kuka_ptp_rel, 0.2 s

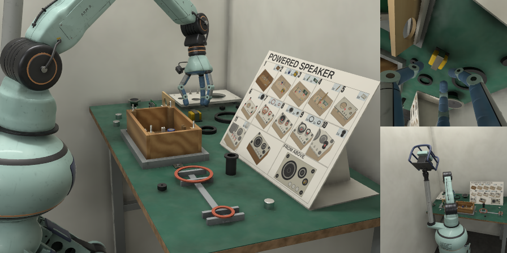R joints -24 35 85 -23 61 39, 491 154 66, -2 -31 -95, 100 -4 0, 44, tips 0 -52 146, 17 10 149, -17 10 149. Torso joints 209. Base. Camera -62 -1243 481, 33 89 -32, 94 -34 0

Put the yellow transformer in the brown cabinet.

GRIP(34.7)
SET_index({index_x -4.2, index_y -2.4, index_z -1.3})
SET_middle({middle_x 4.3, middle_y -2.3, middle_z -1.4})
